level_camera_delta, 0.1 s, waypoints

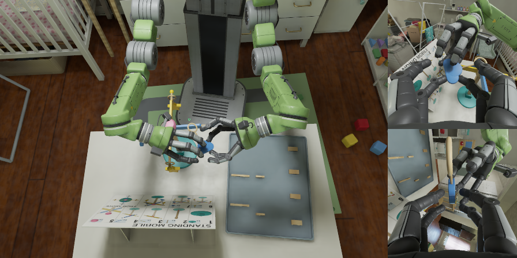R -42 829 287, 91 34 -25, 37 -93 6, 27, tips 18 -22 146, 18 21 146, -18 21 146, -18 -23 146. L -5 826 307, -93 31 -20, -22 -5 97, 83, tips 19 50 147, 18 -49 147, -18 -18 146, -18 19 146. Base. Camera 1201, -6 91 40, 100 7 0

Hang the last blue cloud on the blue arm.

R503501499500500500492t500504500i500495500m500495500r500504500 L499500500500499500499t500500500i500499500m500511497r500489497 B500500500
